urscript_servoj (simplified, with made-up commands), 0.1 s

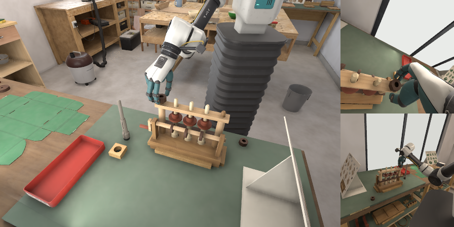R joints 22 31 98 8 -90 37, 505 -463 238, 0 -1 -100, 78 -63 0, 42, tips 15 18 124, 23 75 125, 6 76 125, -10 41 64, -22 40 58. Torso joints 447. Base. Camera 1037 -431 607, -76 0 -65, -1 100 1
servoj([0.3825, 0.5480, 1.7095, 0.1446, -1.5698, 0.6453])
rq_move(143)
set_thumb([0.015, 0.018, 0.124])
set_index([0.023, 0.075, 0.125])
set_middle([0.006, 0.076, 0.125])
set_ring([-0.010, 0.041, 0.064])
set_little([-0.022, 0.040, 0.058])
set_torso([0.447])
set_base([0.000, 0.000, 0.0000])

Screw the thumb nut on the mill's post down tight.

servoj([0.3008, 0.7664, 1.7425, 0.6284, -1.3676, 0.2833])
set_thumb([0.015, 0.019, 0.124])
set_ring([-0.010, 0.041, 0.066])
set_little([-0.021, 0.040, 0.059])
set_base([0.000, 0.000, 0.0003])
